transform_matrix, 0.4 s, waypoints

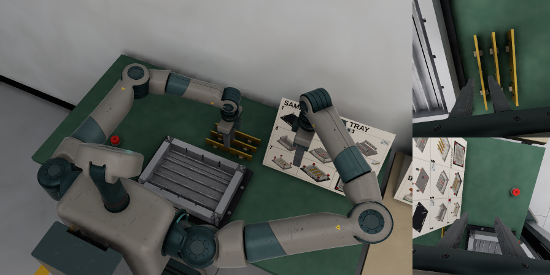R 504 -380 327, 0 0 -100, -100 0 0, 60. L 612 -80 81, 0 0 -100, 100 -1 0, 32. Base. Camera -267 -461 1455, 51 28 -81, 44 -90 -3
right matrix: 0.000 -1.000 0.000 0.504 -1.000 0.000 0.003 -0.380 -0.003 0.000 -1.000 0.327; gripper: 0.060
left matrix: 0.012 1.000 -0.002 0.612 1.000 -0.012 0.000 -0.080 0.000 -0.002 -1.000 0.081; gripper: 0.032
base: 0.000 0.000 0.000

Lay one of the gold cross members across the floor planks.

right matrix: 0.000 -1.000 -0.001 0.504 -1.000 0.000 0.003 -0.380 -0.003 0.001 -1.000 0.327
left matrix: 0.012 1.000 0.000 0.613 1.000 -0.012 0.000 -0.079 0.000 0.000 -1.000 0.029
